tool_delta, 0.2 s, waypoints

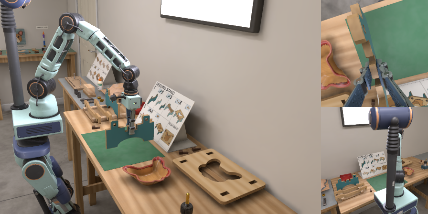R -120 617 1321, 0 100 0, -46 0 89, 15. Base. Camera 768, 1 35 94, 100 -4 0

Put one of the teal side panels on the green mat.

R503496502501500499487 B500500500
